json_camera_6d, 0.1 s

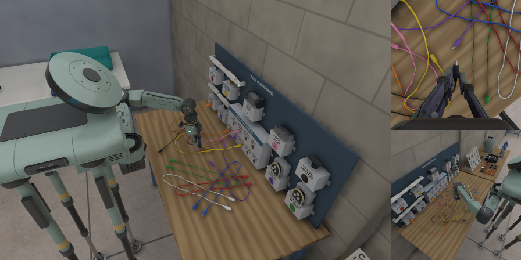R 9 79 1406, 18 81 56, -38 58 -72, 12. Base. Camera 1072, 0 -77 -63
{"arm": {"position": [0.009, 0.079, 1.406], "rotation": [0.907, 0.090, -0.412, -0.383, 0.582, -0.717], "gripper": 0.012}, "base": [0.000, 0.000, 0.000]}

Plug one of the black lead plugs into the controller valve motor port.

{"arm": {"position": [0.063, 0.088, 1.388], "rotation": [0.979, -0.131, -0.158, -0.040, 0.634, -0.773], "gripper": 0.000}, "base": [0.000, 0.000, 0.000]}
